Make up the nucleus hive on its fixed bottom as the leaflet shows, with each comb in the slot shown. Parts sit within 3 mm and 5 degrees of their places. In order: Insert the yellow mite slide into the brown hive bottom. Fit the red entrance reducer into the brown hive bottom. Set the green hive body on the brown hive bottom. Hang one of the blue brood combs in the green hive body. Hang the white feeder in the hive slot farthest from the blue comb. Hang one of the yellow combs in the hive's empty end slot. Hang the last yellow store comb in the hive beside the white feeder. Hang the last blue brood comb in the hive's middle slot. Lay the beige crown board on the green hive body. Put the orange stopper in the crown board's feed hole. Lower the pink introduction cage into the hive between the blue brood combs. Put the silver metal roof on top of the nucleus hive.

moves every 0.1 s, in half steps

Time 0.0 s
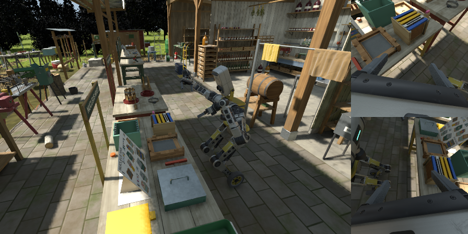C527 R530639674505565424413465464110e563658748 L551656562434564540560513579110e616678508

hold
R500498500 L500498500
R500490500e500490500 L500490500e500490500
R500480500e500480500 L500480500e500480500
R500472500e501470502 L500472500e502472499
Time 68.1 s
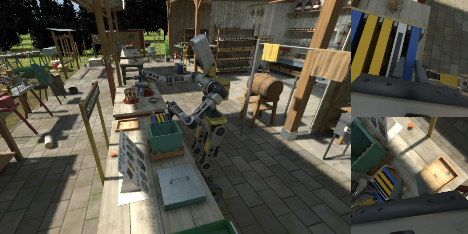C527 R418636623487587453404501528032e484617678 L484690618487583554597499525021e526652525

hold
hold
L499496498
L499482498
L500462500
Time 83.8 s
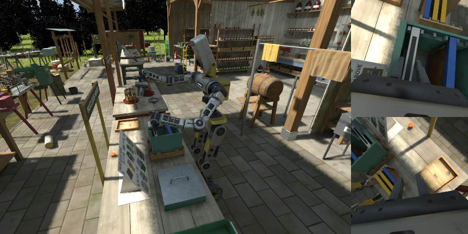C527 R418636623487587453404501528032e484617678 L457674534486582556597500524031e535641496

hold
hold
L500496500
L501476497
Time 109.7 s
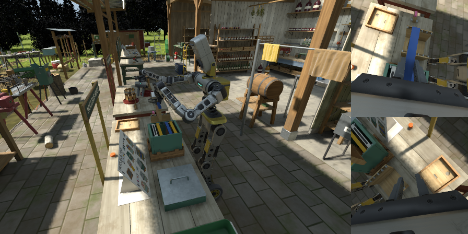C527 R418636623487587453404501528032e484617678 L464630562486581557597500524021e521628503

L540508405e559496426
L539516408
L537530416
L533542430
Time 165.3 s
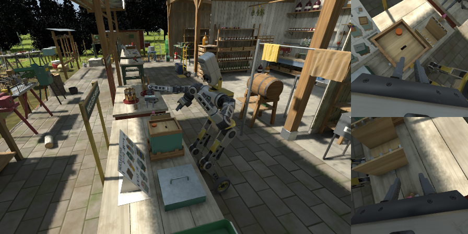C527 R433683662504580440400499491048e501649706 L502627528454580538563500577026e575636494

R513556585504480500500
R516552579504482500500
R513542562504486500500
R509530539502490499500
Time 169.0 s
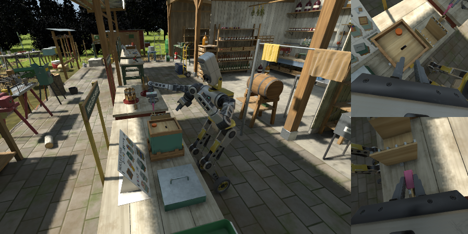C527 R440673664514582445403500476021e501646708 L502627528454580538563500577026e575636494

R520438412
R521444409
R522446406
R522450406
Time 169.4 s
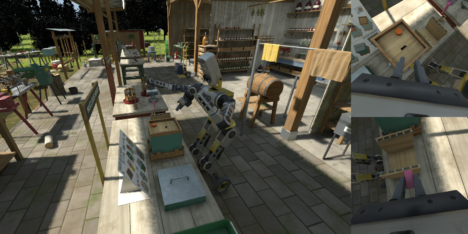C527 R445660644514582445403500476021e498644703 L502627528454580538563500577026e575636494

R522452406
R523456404
R524458403
R526460402498502501500
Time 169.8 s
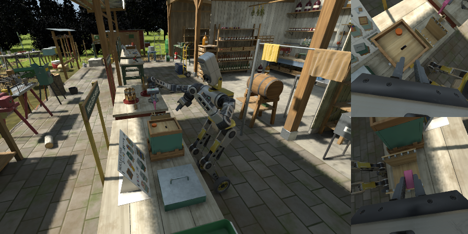C527 R450651623514582445403501476021e492642693 L502627528454580538563500577026e575636494

R526462402
R525466400
R525468400
R527470399
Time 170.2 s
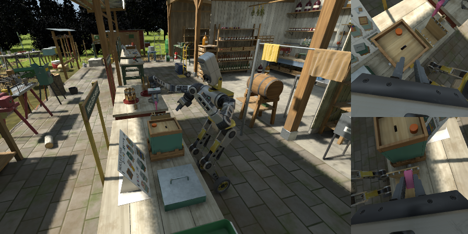C527 R456643601514582444403500477021e488638679 L502627528454580538563500577026e575636494

R528472398
R528476398
R529480400
R531484399
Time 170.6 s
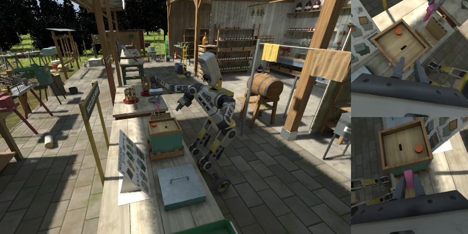C527 R462639578514582444403500477021e486633663 L502627528454580538563500577026e575636494

R533486398
R533490398
R536494398
R539504401
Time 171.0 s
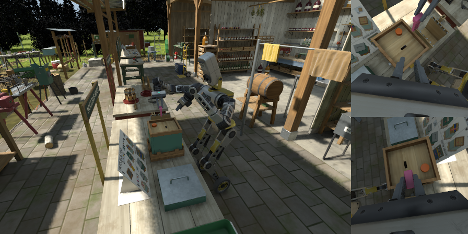C527 R470637555514582444403500477021e489628645 L502627528454580538563500577026e575636494

R541514404
R541526416
R538536434
R525542463
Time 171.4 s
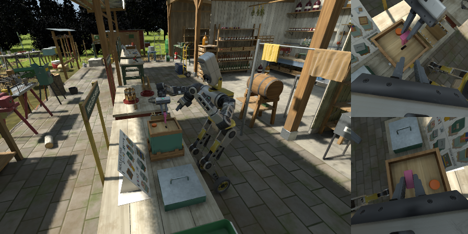C527 R478643539514582444403500477021e494628631 L503627528454580538563500577026e575636494

R510542485
R502526496
hold
hold
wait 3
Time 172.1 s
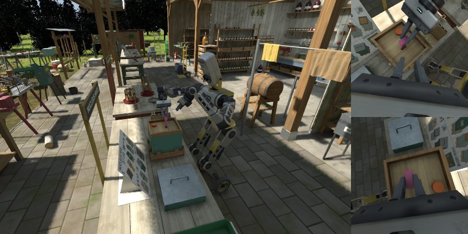C527 R479648538514582444403500477021e494631631 L502627528454580538563500577026e575636494

hold
R501510502
R501522502
R500532500e498526501 Le498500501
R500536500
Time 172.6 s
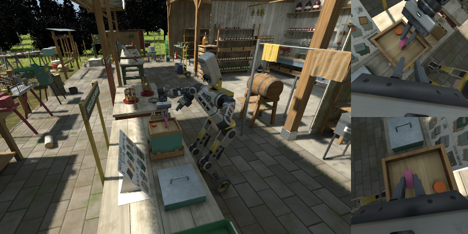C527 R479652538513582444403500477021e493634632 L502627528454580538563500577026e575636494

R500540500
R498540501
R500538500
R500538500
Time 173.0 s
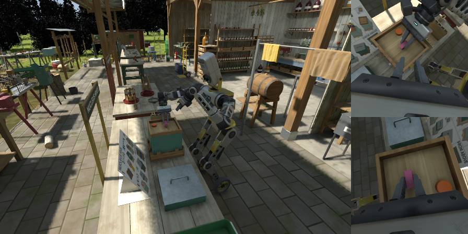C527 R479661538513582444403500477021e493640633 L502627528454580538563500577026e575636494

R500534500
R500530500
R500518500
hold
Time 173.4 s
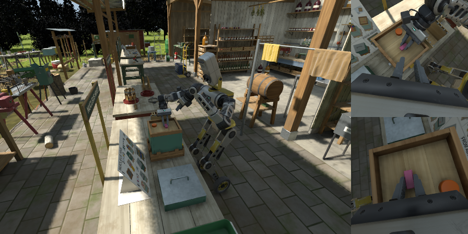C527 R479666538514581444403500477021e493643634 L502627528454580538563500577026e575636494

hold
L498510473497492499507
R500502500503500501515 L496522442493484500500
R500502500 L496536417490478499500
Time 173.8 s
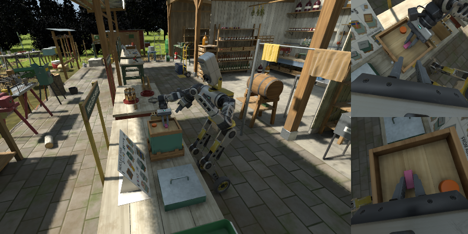C527 R479666538513582444403500477029e493643634 L502629522452581534559502581033e578636493

R500498500500500500500 L493546405487474498500
R499476505 L493552400486472499500
R496454509 L494556402486472499500
R495442515498504501500 L497560403485472497500
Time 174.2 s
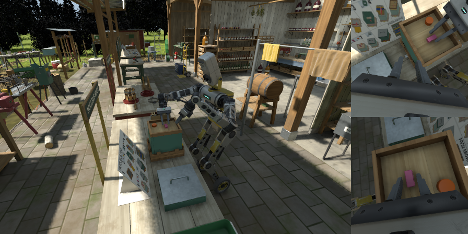C527 R479662539513582444403500477036e493640634 L501640501448584515541510591033e586639491

R491444521498506501500 L498564404485472497500
R488456523499508498500 L498568409486472499500
R485470525499510498500 L498570413486472499500
R481476532500514500500 L498572413486472499500
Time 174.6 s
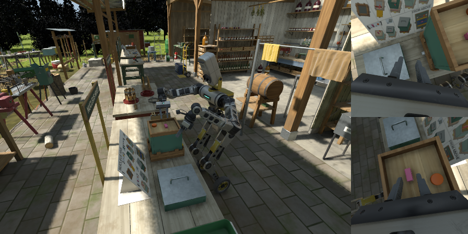C527 R476652544510581442401500483036e491636638 L500655481448585495522519596033e592643490

R476478546500518500500 L499572415486472499500
R468480565498522501500 L503574417486472499500
R460486583498526501500 L502576420486472499500
R459492593499528498500 L500578421486472499500
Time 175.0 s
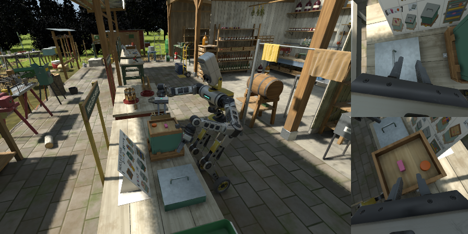C527 R469648558499581441400499500036e487637652 L500672462452584475502529596033e594647490

R462500594499528498500 L502580425486474499500
R464512590500528500500e499524582 L504580428487474498500
R468518581500528500500 L505574432487474498500
R475520561499524498500 L503558450488480500500
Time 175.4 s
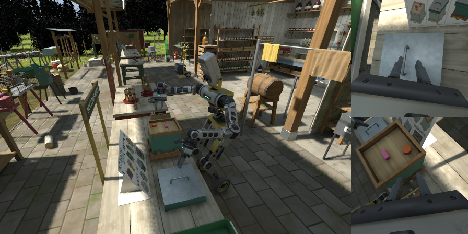C527 R462649577487580442402500521036e487641670 L501689446460581458484539591033e591652491

R484514540499516498500 L501540467493486500500
R493508520500508500500 L500520484
hold
hold
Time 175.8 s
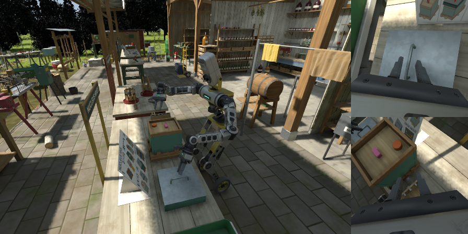C527 R460651583483580442404500529036e487642675 L501694442463580453478542588033e590654492

hold
L500500500
L499502498
L499512494498500501500
L497524488
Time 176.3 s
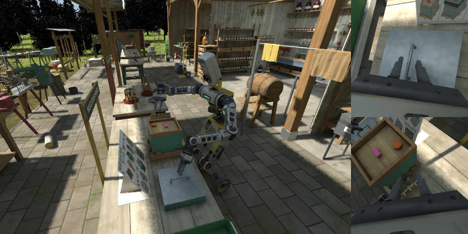C527 R460651583483580442404500529036e487642675 L501696441462579452478542588033e589655492

L498532485
L498532485
L497528488
L498522489
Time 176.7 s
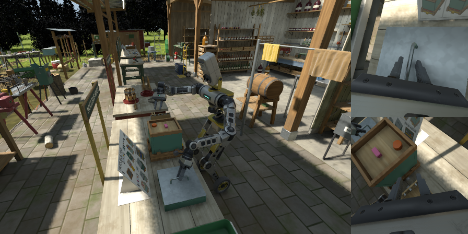C527 R460651583483580442404500529036e487642675 L501703438462580453478542588033e587657494

L500512493
hold
hold
L500500500500500500467
hold
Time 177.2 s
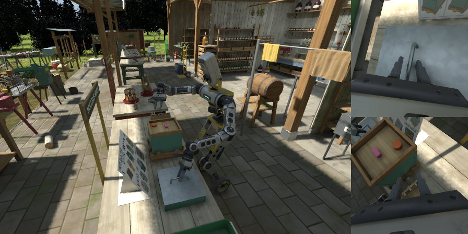C527 R460651583483580442404500529036e487642675 L501704437462579452478542588019e587657494

hold
hold
L500498500
L500486500
L500470500
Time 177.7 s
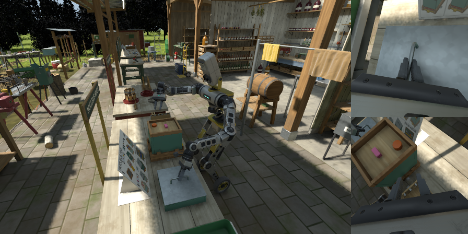C527 R460652583483580443404500529036e487642675 L501703437463580453478542588010e587657494

L497452499
L498444501
L501448502
L500458500
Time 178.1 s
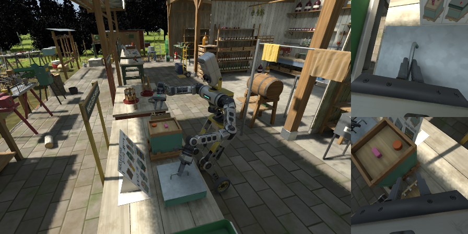C527 R460651583483580443404500529036e487642675 L501693437463580453478542588010e587653493

L498476501
hold
hold
L500474507500508500500
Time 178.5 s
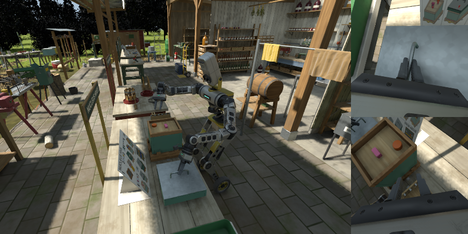C527 R460651583483580443404500529036e487642675 L500691437462580453479542588010e587653492

L497448515500518500500
L496422521498526501500
L494408526498532501500
L495400531500534500500
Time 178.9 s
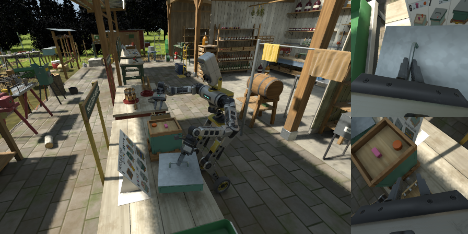C527 R460651583483580443404500529036e487642675 L499674442453580462499542591010e590648491

L495400535501534502500
L494400541499534503500
L496400544498534501500
L495402551498532501500
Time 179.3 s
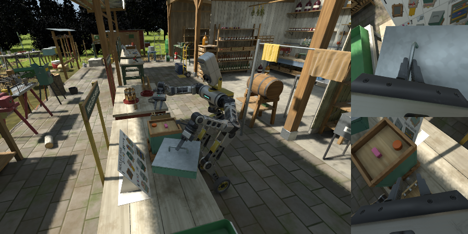C527 R460651583483580443404500529036e487642675 L498653451445580476523542588010e589641490

L492408558499532503500
L490414566501530502500
L489418573500530500500
L487426581498530501500
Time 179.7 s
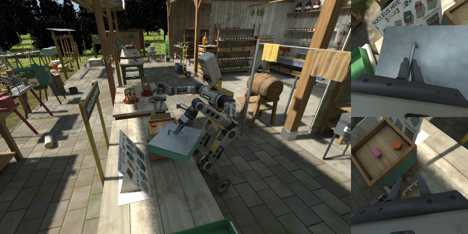C527 R460651583483580443404500529036e487642675 L496635466441580490543542580010e585634491

L485438590499528503500
L481452594501528502500
L478462598500528500500
L474476603500530500500
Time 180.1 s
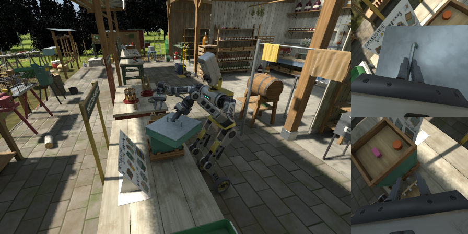C527 R460651583483580443404500529036e487642675 L492626487440580503559542569010e579630492

L473486604501530502500
L470498603501530502500
L466506601500530500500
L463512600500532500500
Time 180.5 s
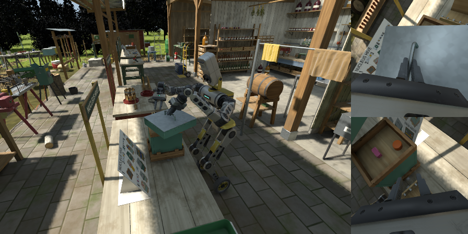C527 R460651583483580443404500529036e487642675 L485626510442580518574542553010e571631496

L463516600500534500500
L464522597500534500500
L463526591501534502500
L465530583501532502500
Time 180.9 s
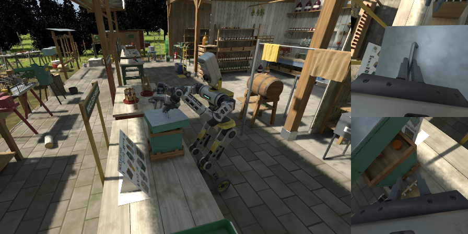C527 R460651583483580443404500529036e487642675 L476632530448579533585542532010e562633502

L471532570500528500500
L483534542500518500500
L493532516
L501518502
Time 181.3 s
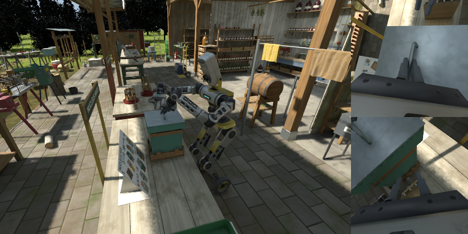C527 R460651583483580443404500529036e487642675 L473640538452579538588542523010e557637505

L502504499
hold
hold
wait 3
L501506502500502500500
